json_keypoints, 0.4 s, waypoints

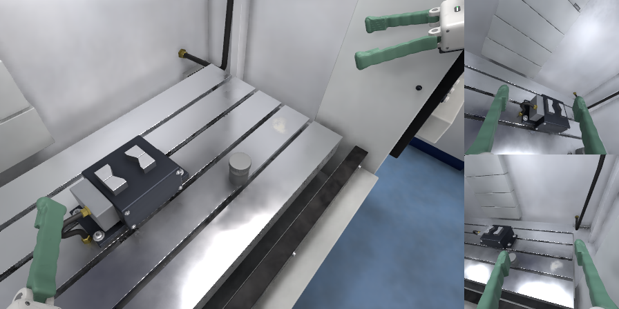R 451 -526 340, 84 25 -48, 31 -95 4, 124. L 582 125 277, 90 -28 -32, -12 -89 44, 124. Camera 308 65 630, 39 -51 -77, -76 -65 5
{"right": {"points": [349.6, -556.0, 396.8, 428.5, -457.4, 336.4, 472.9, -594.3, 342.7]}, "left": {"points": [473.4, 159.1, 315.4, 572.7, 60.8, 308.1, 590.7, 189.1, 245.3]}}

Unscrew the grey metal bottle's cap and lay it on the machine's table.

{"right": {"points": [353.1, -545.0, 387.3, 436.8, -463.4, 326.7, 470.2, -566.1, 331.0]}, "left": {"points": [466.8, 148.4, 306.5, 566.9, 65.2, 294.3, 583.7, 157.1, 248.5]}}
